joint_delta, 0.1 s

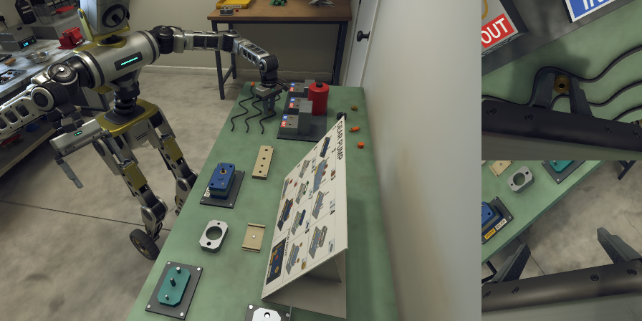R joints 55 78 -33 118 -103 91 37, 438 -371 1064, 47 -2 -88, -6 -100 0, 110. L joints 69 58 -72 84 -101 88 10, 485 364 882, 0 0 -100, -25 -97 0, 25. Torso joints 408. Base. Camera 1097 -589 1558, -49 59 -65, 80 60 -6

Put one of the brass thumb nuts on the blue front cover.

R500500500500500499500500 L522480507551504541567490 B500500500
